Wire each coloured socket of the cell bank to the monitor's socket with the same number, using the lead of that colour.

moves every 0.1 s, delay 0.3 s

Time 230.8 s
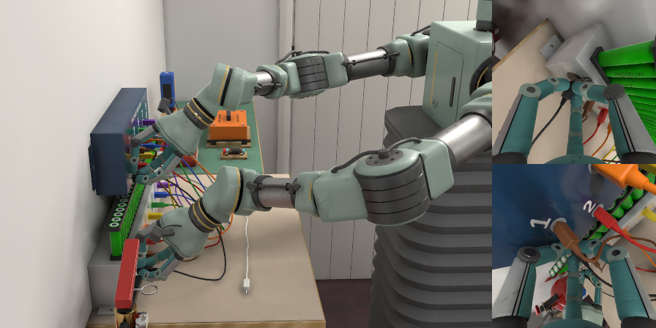C521 R446606515428569491568572509016t500487644i515509646m485509646e531573577 L450640486428568511433427509009t500507642i512491645m486496645e550581442

Rt500492503i500500501m501499500 Lt500507503i501501501m500497501
Rt500492503i499499500
R503500502500501504500t500491503 L503500502500499504500t500504501
R506501502500502511500 L506502502500497510500
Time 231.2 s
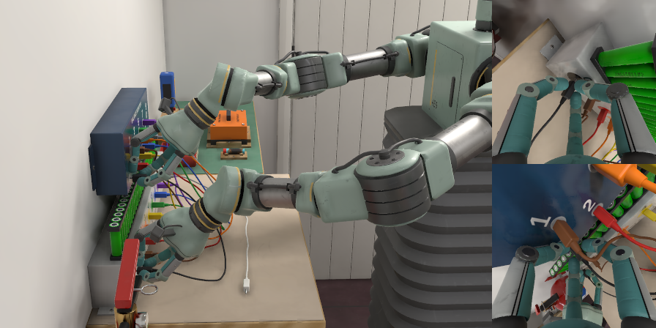C521 R447606515428569491568572509022t500484645i518511647m483510647e531573577 L451640486427568511433427509015t500512644i514490645m485493646e551581442

R509503502499503517500t500491504 L510503503501494517500
R511503503498504521500t500492503 L512504503501493520500t500502501i501500500m499499500
R512504502498504522500 L512503504502492522500
R513504502498504523500 L511502503501492523500t500502501i502499500
